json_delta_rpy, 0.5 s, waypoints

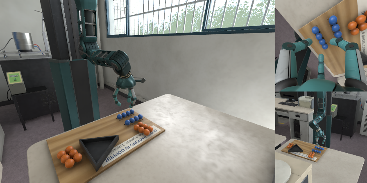R 265 28 94, 0 0 -100, 27 -96 0, 57, tips 0 -37 152, 32 18 152, -32 19 152. Base. Camera 656 -467 396, -51 79 -35, 84 55 1

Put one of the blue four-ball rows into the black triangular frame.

{"arm": {"position": {"x": -6.9, "y": 2.7, "z": -54.4}, "rotation": {"roll": 0.0, "pitch": 0.0, "yaw": -1.5}, "thumb": {"thumb_x": 0.0, "thumb_y": 0.0, "thumb_z": -0.3}, "index": {"index_x": 0.5, "index_y": -0.2, "index_z": 0.1}, "middle": {"middle_x": -0.1, "middle_y": 0.6, "middle_z": 0.1}}, "base": {"forward": -0.1, "left": 0.0, "turn_left": 0.0}}
